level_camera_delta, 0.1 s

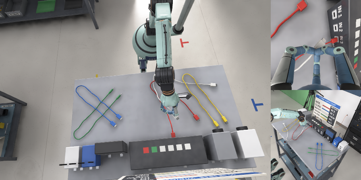R 139 869 227, 21 87 -45, -63 -24 -74, 1, tips 0 -10 133, 5 2 130, -6 7 133. Base. Camera 948, -6 92 39, 100 7 0

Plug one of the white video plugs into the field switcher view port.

R459518475499519500499t500510493i492496495m510491491 B500500500
